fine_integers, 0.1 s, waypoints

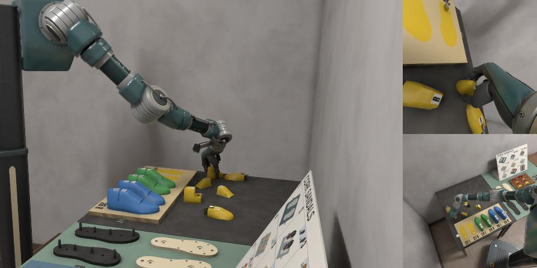R 627 -131 23, 30 -1 -96, 3 100 0, 32, tips 15 23 124, 24 69 125, 6 69 125, -10 40 64, -21 39 58. Base. Camera -244 -1389 511, 53 82 -21, 85 -53 4
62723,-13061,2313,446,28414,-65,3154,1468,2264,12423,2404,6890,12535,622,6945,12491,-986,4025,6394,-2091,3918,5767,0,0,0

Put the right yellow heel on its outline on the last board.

62544,-12949,4086,443,28463,-42,1589,1767,4794,11628,2194,5447,12134,607,5827,12089,-986,4025,6101,-2038,3918,5494,11,7,3
